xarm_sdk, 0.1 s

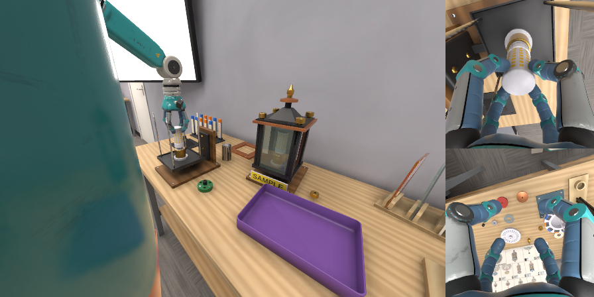R 274 -328 1152, 1 0 -100, 78 63 0, 60, tips 0 -36 123, 36 0 123, 0 37 123, -37 0 123. L 281 656 955, 0 1 -100, -74 -67 0, 31, tips 0 23 123, 24 0 124, 0 -22 123, -21 0 123. Base. Head 57 24. Camera 126 78 1126, 49 77 -41, 84 -54 0
right.set_servo_cartesian([274.1, -328.0, 1151.5, 179.7, 0.5, 128.7])
right.set_gripper_position(401)
right.move_thumb(0.0, -36.2, 122.6)
right.move_index(36.4, 0.0, 123.0)
right.move_middle(0.0, 36.7, 122.9)
right.move_ring(-36.9, 0.0, 122.7)
left.set_servo_cartesian([281.0, 656.1, 955.0, -179.8, 0.5, -47.7])
left.set_gripper_position(212)
left.move_thumb(0.0, 22.7, 123.4)
left.move_index(24.4, 0.0, 123.5)
left.move_middle(0.0, -22.2, 123.5)
left.move_ring(-20.6, 0.0, 122.9)
base.move(0.0, 0.0, 0.0)
head.move(57.2, 24.2)

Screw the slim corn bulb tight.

right.set_servo_cartesian([274.1, -328.3, 1151.5, 179.7, 0.5, 128.7])
right.set_gripper_position(399)
right.move_thumb(0.0, -35.5, 122.6)
right.move_index(36.0, 0.0, 122.9)
right.move_middle(0.0, 36.8, 122.9)
right.move_ring(-37.1, 0.0, 122.7)
left.set_servo_cartesian([281.0, 655.0, 954.8, -179.9, 0.5, -49.5])
left.set_gripper_position(110)
left.move_thumb(0.0, 9.5, 117.3)
left.move_index(4.3, -0.5, 114.5)
left.move_middle(-0.5, -3.9, 115.2)
left.move_ring(-4.7, -0.5, 115.8)
base.move(0.1, 0.0, 0.0)
